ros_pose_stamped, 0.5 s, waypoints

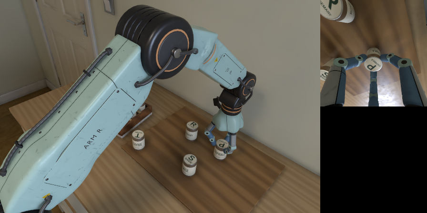R 570 -131 71, 1 0 -100, 38 -92 1, 38, tips 0 -26 146, 22 13 146, -24 14 146. Base. Camera -14 -304 678, 63 47 -62, 61 -79 1
pose: {position: {x: 0.5699, y: -0.1307, z: 0.0711}, orientation: {x: 0.981, y: 0.194, z: 0.003, w: 0.002}}
gripper: {position: 0.0375}
thumb: {thumb_x: 0.0000, thumb_y: -0.0265, thumb_z: 0.1461}
index: {index_x: 0.0222, index_y: 0.0129, index_z: 0.1459}
middle: {middle_x: -0.0244, middle_y: 0.0138, middle_z: 0.1459}
base: {forward: 0.0000, left: 0.0000, turn_left: 0.000}

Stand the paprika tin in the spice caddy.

pose: {position: {x: 0.5689, y: -0.1305, z: 0.1064}, orientation: {x: 0.981, y: 0.194, z: 0.003, w: 0.002}}
gripper: {position: 0.0229}
thumb: {thumb_x: 0.0000, thumb_y: -0.0100, thumb_z: 0.1392}
index: {index_x: 0.0011, index_y: 0.0004, index_z: 0.1354}
middle: {middle_x: -0.0037, middle_y: 0.0019, middle_z: 0.1360}
base: {forward: 0.0001, left: 0.0002, turn_left: 0.000}
